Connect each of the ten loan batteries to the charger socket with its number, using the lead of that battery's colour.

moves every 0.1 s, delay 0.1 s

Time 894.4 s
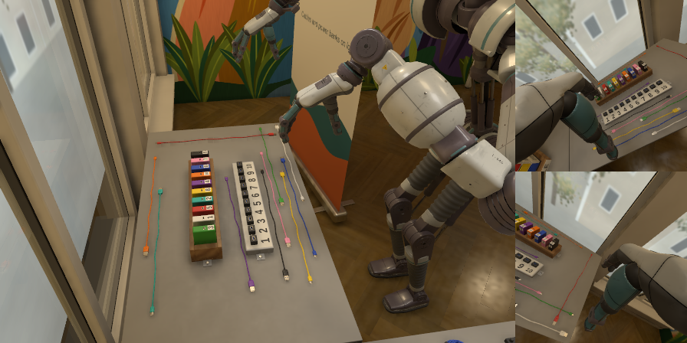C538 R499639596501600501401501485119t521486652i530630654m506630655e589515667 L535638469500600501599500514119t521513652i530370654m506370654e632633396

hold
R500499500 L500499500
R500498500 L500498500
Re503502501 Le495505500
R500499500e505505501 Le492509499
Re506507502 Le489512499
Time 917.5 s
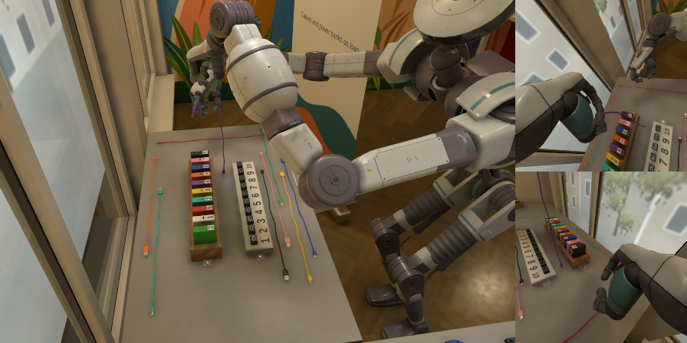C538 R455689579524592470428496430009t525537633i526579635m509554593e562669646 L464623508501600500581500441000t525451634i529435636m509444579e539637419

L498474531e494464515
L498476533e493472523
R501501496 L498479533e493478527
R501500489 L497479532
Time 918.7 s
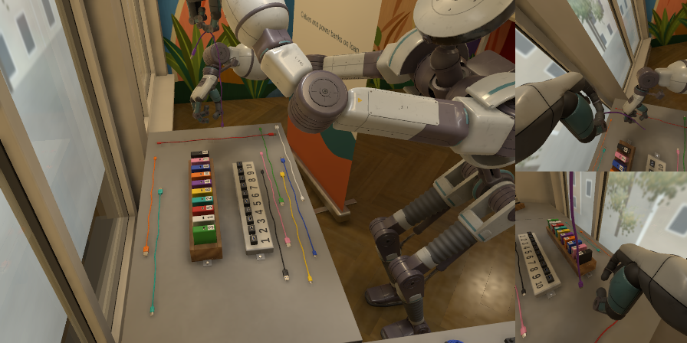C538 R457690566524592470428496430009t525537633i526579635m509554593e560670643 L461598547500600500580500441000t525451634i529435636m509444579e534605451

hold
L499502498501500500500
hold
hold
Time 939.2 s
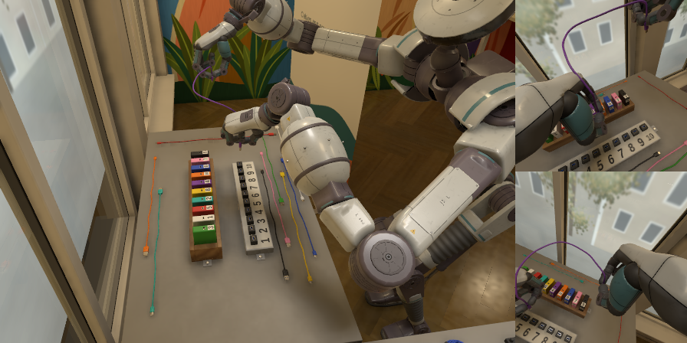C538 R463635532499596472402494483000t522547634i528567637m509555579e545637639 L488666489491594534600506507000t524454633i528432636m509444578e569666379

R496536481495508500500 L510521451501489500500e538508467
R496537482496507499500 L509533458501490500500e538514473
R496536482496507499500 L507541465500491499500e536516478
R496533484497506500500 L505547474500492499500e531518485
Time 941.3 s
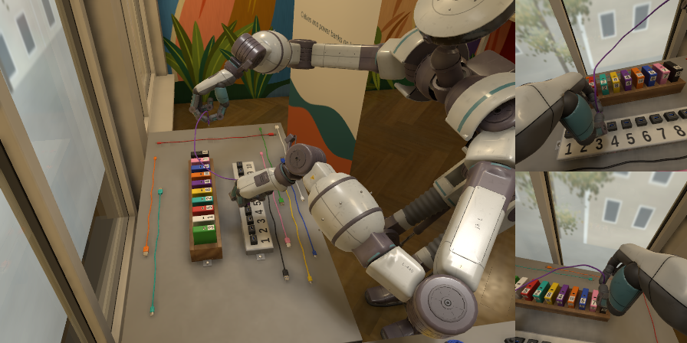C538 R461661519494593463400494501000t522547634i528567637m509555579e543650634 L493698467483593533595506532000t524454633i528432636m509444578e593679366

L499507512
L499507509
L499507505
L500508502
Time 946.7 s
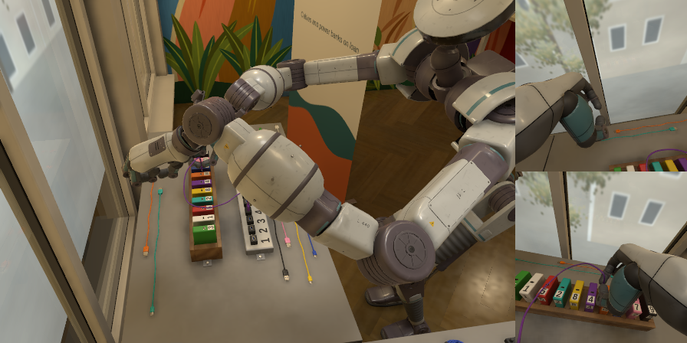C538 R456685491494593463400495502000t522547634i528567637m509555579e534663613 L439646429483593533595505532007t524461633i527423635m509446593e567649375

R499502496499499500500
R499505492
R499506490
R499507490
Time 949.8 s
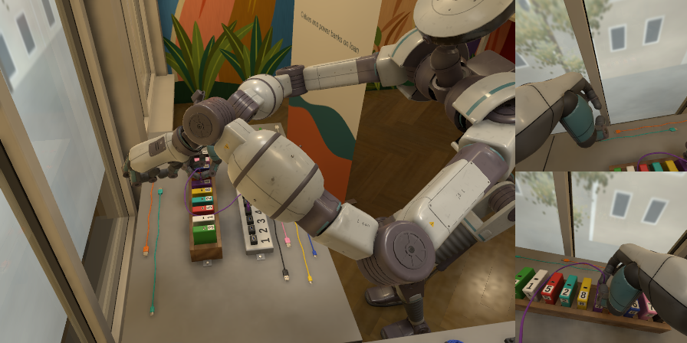C538 R456692486495592462400495501000t522547634i528567637m509555579e533668608 L439646429483593533595506532007t524461633i527423635m509446593e567650375

hold
hold
R500502500
R500504500
R500506500
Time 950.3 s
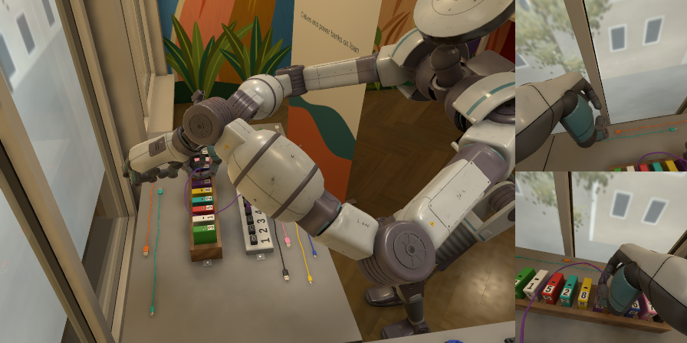C538 R456692485495592462400495501000t522547634i528567637m509555579e533668608 L439646429483593533595506532007t524461633i527423635m509446593e567650375

R500507500
R500507500
R500507500
hold
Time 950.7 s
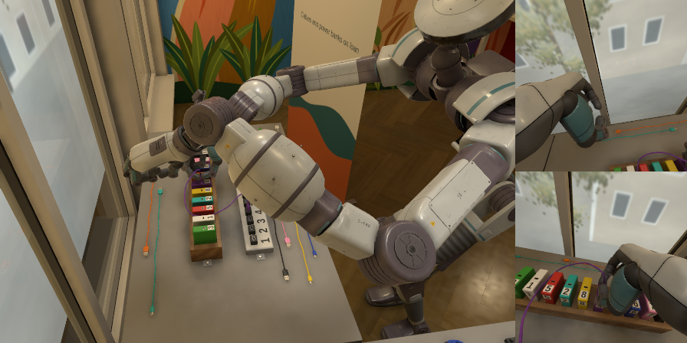C538 R456693485494592462400494501000t522547634i528567637m509555579e534668608 L439646429483593533595506532007t524461633i527423635m509446593e567650375

R500507500
hold
R500507500
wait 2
R500509500t506526483i506475481m500501499
R500510500
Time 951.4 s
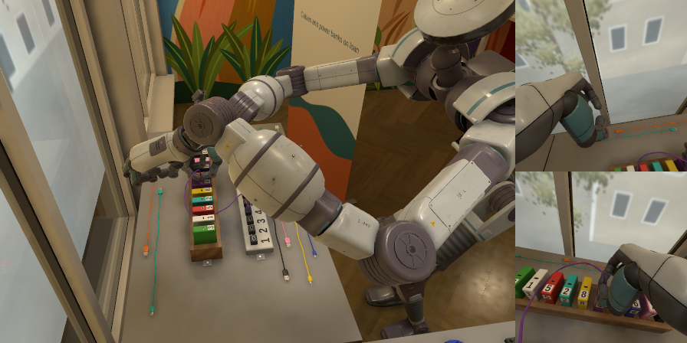C538 R456693485494592462400494501000t522547633i528567637m509555579e534669608 L439646429483593533595506532007t524461633i527423635m509446593e567650375

R500511500
R500512500
R500510500
hold
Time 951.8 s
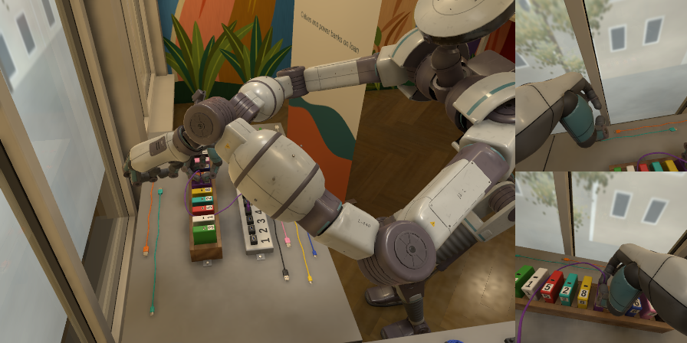C538 R456694486494592462400494501000t522547633i527567636m509556579e534669608 L439646429483593533595506532007t524461633i527423635m509446593e567650375

hold
R500505500t506524485i505477483m500500501
R500502500t503511493i502490492m500499506 L500502502500501500500t500497499i500503499m500500499
R500501500t502495499i499506497m500498512 L509504512498506501500t500499500i500501500m499500500
Rt502489501i499512499m500500510 L521505525496511502500t500498499i500502499
Rt502487502i498514500m500500507 L530507535495514503500t501493498i501506498m500500497
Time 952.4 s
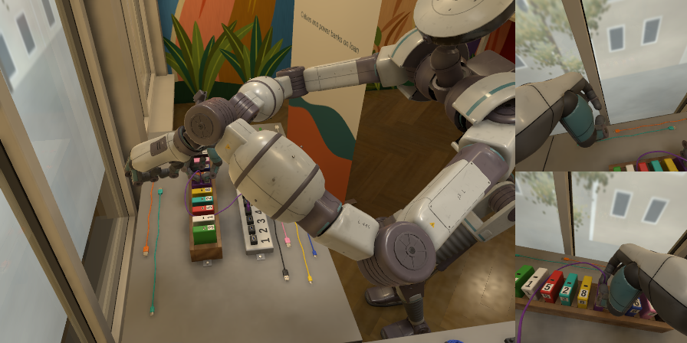C538 R456695486495592462400495501000t523546632i527569634m509554587e534669608 L442648432484593532596507527004t524460632i527424635m508446592e569651374

R500497501t501491501i499509501 L534508541495517503500t500501500i500500501m500500501
R500486505t500498499m500499503 L536510543494518502500t500497499i500503499m500500499e508507494
R499473510t500501499i500499500 L536510543494518502500t499503502i499497502m500500502
R500462517500497500500e499479514 L536509543495518503500
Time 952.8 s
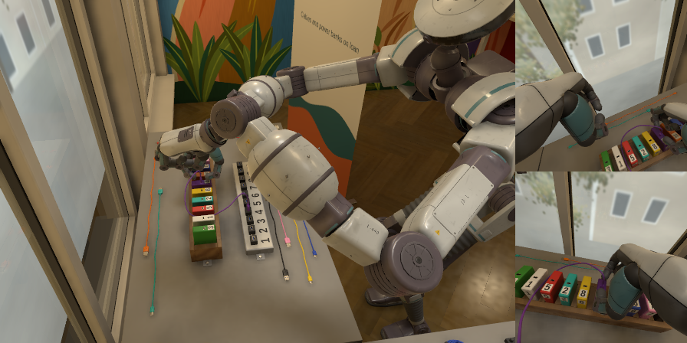C538 R456690487494592462400495501011t524536633i526581635m509554592e534667610 L456651449487595527599513502001t524457632i527427634m508446592e572655372

R501456523500494500500e501474519 L536509544495519503500
R504458533500491500500e508475530 L537509544494519502500i500499500
R508466540500488500500 L537509544494519502500
R511478548500487499500 L536510544494518502500
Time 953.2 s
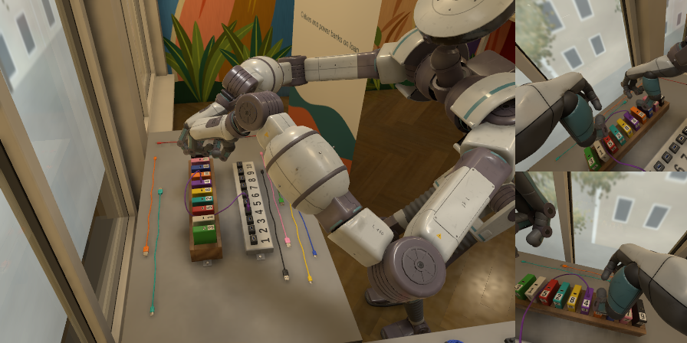C538 R457674498498593462401494491010t524537633i526580635m509554593e537657622 L472655467489597522595517475004t524459633i527425636m508446593e573658372

R512487552500487499500 L536509544494518503500
R513495554500488499500 L536509544494518503500
R513499555499489499500e535491543 L536510544495519502500e491502510
R513501555499489499500e536489541 L536510544495519502500e489500512
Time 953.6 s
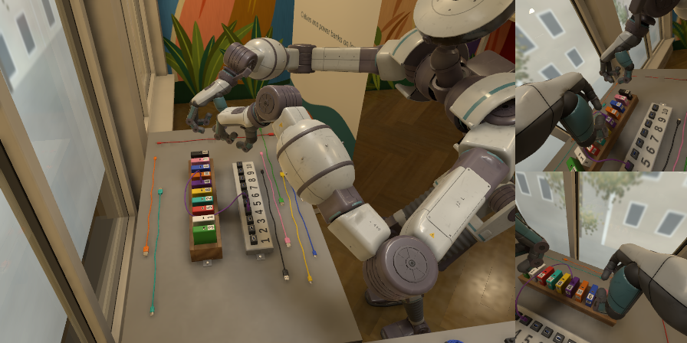C538 R463668520505593463404494474010t524537633i526580635m509554593e549653640 L487659485488598516585518450004t524459633i527425635m508446593e570660376

R513501555500489499500 L537509543494518502500
R514502555500489499500 L537510543494518502500
R514502555500490499500 L536510543494518503500
R513502555500490499500 L535512542494518503500
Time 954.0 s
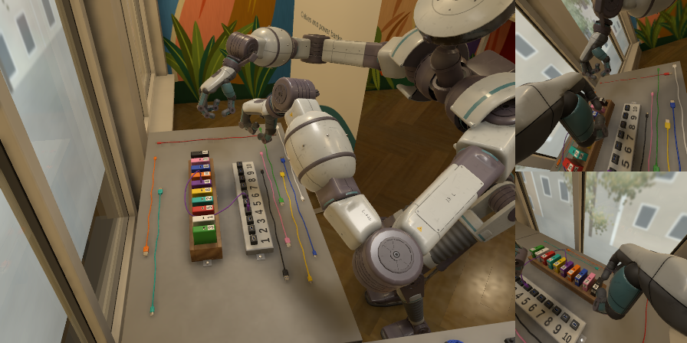C538 R469668543511593464409495459010t524537633i526580635m509554593e564650655 L502663503488599510567516428004t524459633i527425635m508446593e564661383

R513504554500489499500 L535515541494518502500
R513510553500488499500e530489521 L532523538494518502500
R512517551500488499500 L528532534494518503500
R510525546500488499500 L522542527495517502500e496515515
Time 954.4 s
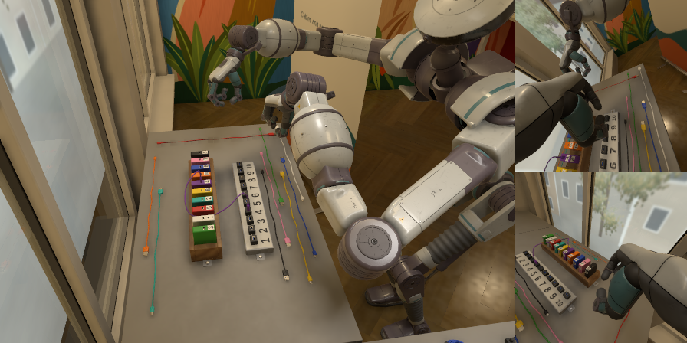C538 R474671565517593466417495445010t524537633i526580635m509554593e578646664 L516671520485599504545511411004t524459633i527425635m508446593e558664392

R509531539500488498500 L517549520495515502500
R507530528500489499500 L512553514496513502500
R504525519500492499500 L509554511497513502500
R502514509 L508554508497512502500
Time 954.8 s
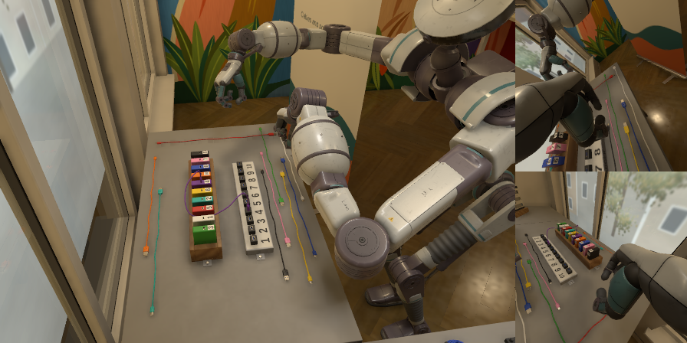C538 R478682580523592469427495432010t524537633i526580635m509554593e583647667 L523692528482598500525505403004t524459633i527425635m508446593e559673396

R501505503501498500500 L507550507496511502500
R500500500 L506541507497509501500e505513504
R500500499500500500500 L504531505498506501500e503509503
L503517503499503501500
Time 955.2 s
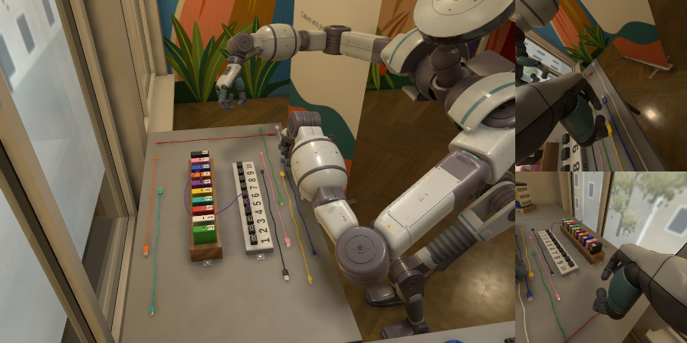C538 R479685582524592470429496430010t524537633i526580635m509554593e583647667 L526711532479598499510501400004t524459633i527425635m508446593e562680398

R500500500
hold
hold
L500503500500501499500
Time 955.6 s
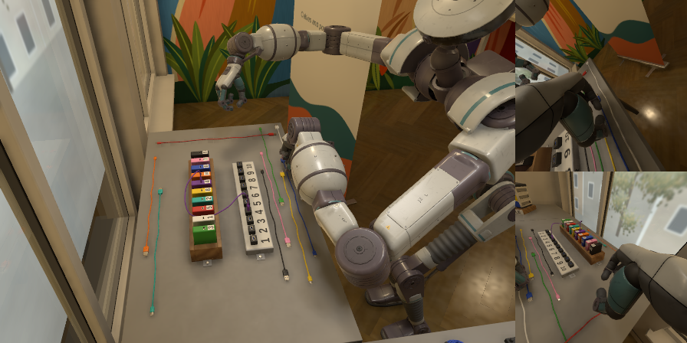C538 R479685582524592470429495430010t524537633i526580635m509554593e583647667 L526714532479598498508500400004t524459633i527425635m508446593e562680398

L500506500
L500505500
hold
hold
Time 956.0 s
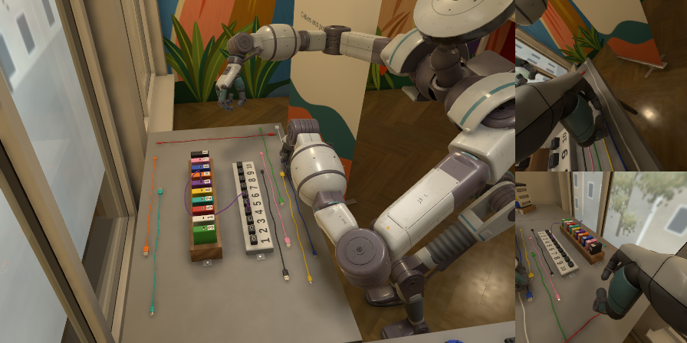C538 R479685582524592470429496430010t524537633i526580635m509554593e583648667 L526716532480598498507500400004t524459633i527425635m508446593e562681398

L500500500
L500502500
L500504500
L500505500
L500505500
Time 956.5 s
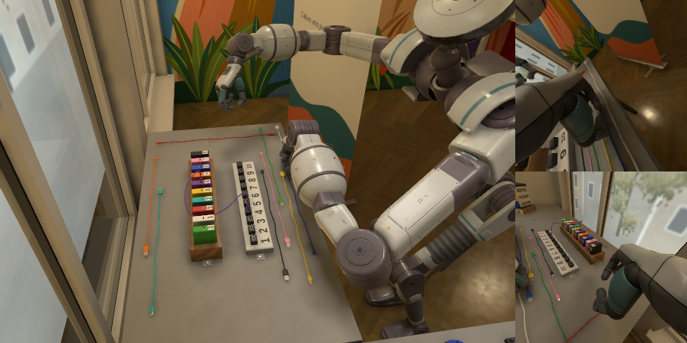C538 R479685582524592470429496430010t524537633i526580635m509554593e583648667 L526717532480598498507500400004t524459633i527425635m508446593e563682398

L500506500
L500506500
L500506500
L500506500
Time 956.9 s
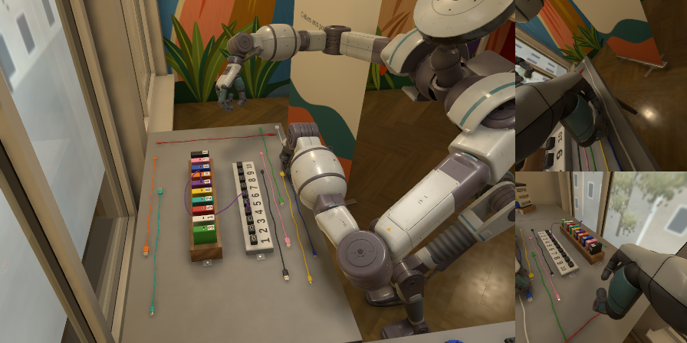C538 R479685582524592470429496430010t524537633i526580635m509554593e583647667 L526720532480598499507500400004t524459633i527425635m508446593e563683398

L500500500t501500500
hold
L500500500
hold
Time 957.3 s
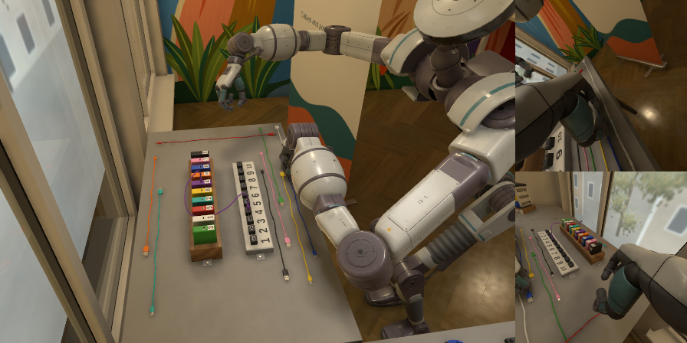C538 R479685582524592470429496430010t524537633i526580635m509554593e583648667 L526719532480598498507500400004t524459633i527425635m508446593e563683398

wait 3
L500502500500499500500
L500504500
L500500500500500500500
L500500500500500500500
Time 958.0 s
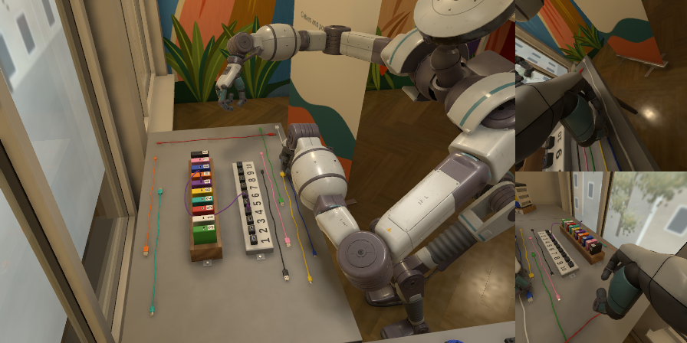C538 R479685582524592470429495430010t524537633i526580635m509554593e583648667 L526719532479598498508500400004t524459633i527425635m508446593e564683398

hold
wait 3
L501500500i500499500
L503500500t499500500
L504500500
